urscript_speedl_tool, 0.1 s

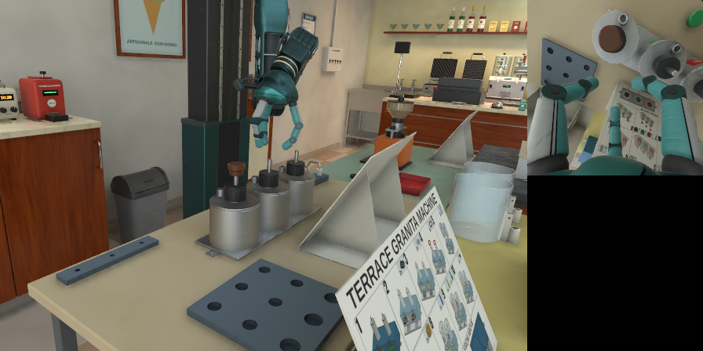R 25 181 866, -8 99 -9, 64 12 76, 57, tips 0 -37 152, 32 18 153, -32 18 152. Base. Camera 1246, 1 29 96, 100 -5 0

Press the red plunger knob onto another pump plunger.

speedl(in_tool([-0.117, 0.082, -0.045, 0.15, -0.10, -0.53]), a=5)
rq_move(157)
set_thumb([0.000, 0.000, 0.000])
set_index([0.000, 0.000, 0.000])
set_middle([0.000, 0.000, 0.000])
set_base([0.000, 0.000, 0.00])
